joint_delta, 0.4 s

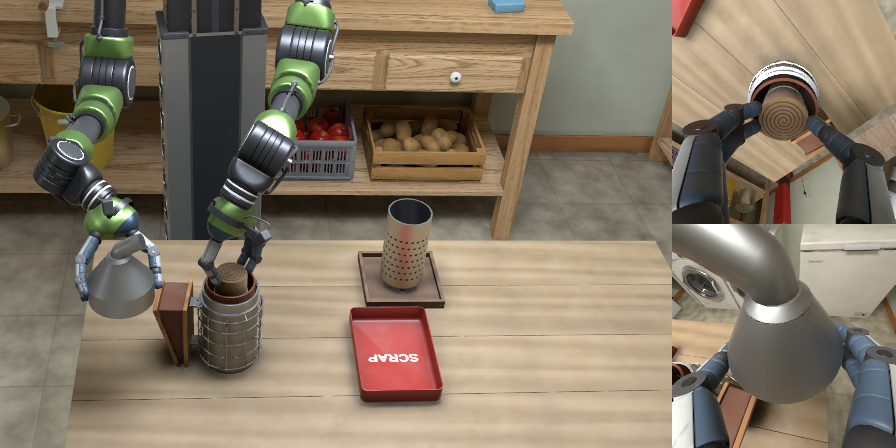R joints 17 16 85 60 -72 43, 731 -289 1114, 85 3 -53, 4 -100 0, 101, tips 0 -59 146, 12 59 147, -12 59 147. L joints -24 44 53 25 -65 139, 697 -98 1091, 0 0 -100, 49 -87 0, 49, tips 0 33 145, 12 -32 147, -12 -33 147. Torso joints 816. Base. Camera 1987 -339 2220, -75 25 -61, 26 96 8

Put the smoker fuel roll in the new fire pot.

R500500500500500500485t500528500i500475501m500474501 L499528617479367562486t500487498i500511498m500511498 B500500500
